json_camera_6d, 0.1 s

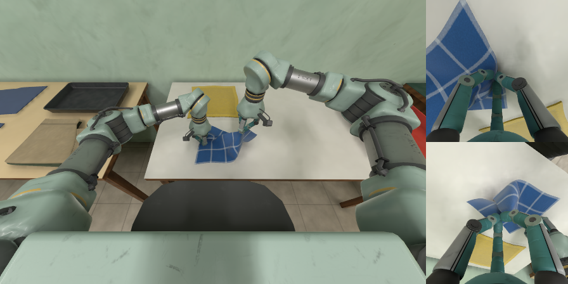R 131 -57 578, 0 58 82, -100 -7 5, 3, tips 0 -2 148, 13 7 142, -9 8 148. L -56 -6 697, 0 58 81, -100 -7 5, 4, tips 0 1 147, 10 -8 147, -13 -8 142. Base. Head 0 54. Camera 587, 0 -58 -82
{"right": {"position": [0.131, -0.057, 0.578], "rotation": [-0.082, 0.814, -0.575, -0.997, -0.066, 0.048], "gripper": 0.003, "thumb": [0.000, -0.002, 0.148], "index": [0.013, 0.007, 0.142], "middle": [-0.009, 0.008, 0.148]}, "left": {"position": [-0.056, -0.006, 0.697], "rotation": [-0.080, 0.812, -0.578, -0.997, -0.065, 0.046], "gripper": 0.004, "thumb": [0.000, 0.001, 0.147], "index": [0.010, -0.008, 0.147], "middle": [-0.013, -0.008, 0.142]}, "base": [0.000, 0.000, 0.000], "head": [0.001, 0.950]}

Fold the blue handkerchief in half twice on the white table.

{"right": {"position": [0.131, -0.060, 0.572], "rotation": [-0.082, 0.815, -0.574, -0.997, -0.066, 0.048], "gripper": 0.004, "thumb": [0.000, 0.008, 0.142], "index": [0.013, 0.007, 0.142], "middle": [0.005, -0.003, 0.139]}, "left": {"position": [-0.068, -0.032, 0.657], "rotation": [-0.080, 0.813, -0.577, -0.997, -0.065, 0.047], "gripper": 0.003, "thumb": [0.000, -0.010, 0.141], "index": [-0.004, 0.002, 0.139], "middle": [-0.013, -0.007, 0.142]}, "base": [0.000, 0.000, 0.000], "head": [0.001, 0.949]}
